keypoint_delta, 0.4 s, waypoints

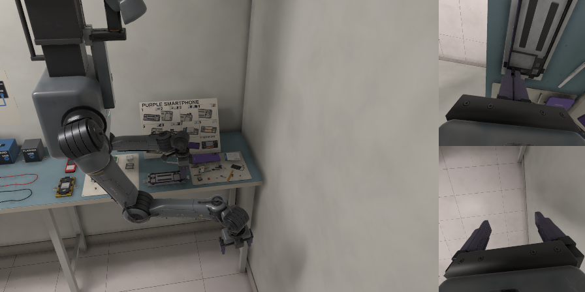R 95 1050 859, 6 97 25, 96 -13 26, 94. L -143 1073 1304, 1 100 0, -20 0 98, 7. Base. Camera 1106, 2 56 83, 100 -3 0

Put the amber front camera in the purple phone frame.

R500500500 L503504500495501504497501496 B500500500
